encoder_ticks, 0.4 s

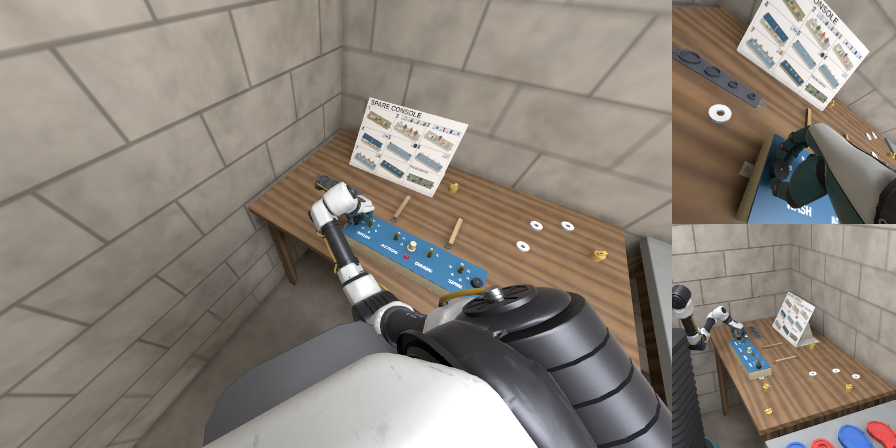R joints 18 -1 85 -35 -87 64, 492 -316 73, 0 0 -100, 39 -92 0, 26, tips 15 26 124, 24 67 125, 6 67 125, -10 41 61, -21 40 55. Torso joints 428. Base. Head -25 52. Camera 61 -35 704, 55 -26 -79, -42 -91 0
2257,2033,3015,1650,1055,2777,26,15,26,124,24,67,125,6,67,125,-10,41,61,-21,40,55,428,0,0,2048,1763,2641

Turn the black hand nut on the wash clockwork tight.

2197,2075,3111,1786,1150,2538,23,15,29,124,24,64,125,6,65,125,-10,40,66,-21,39,60,428,0,0,2048,1764,2640
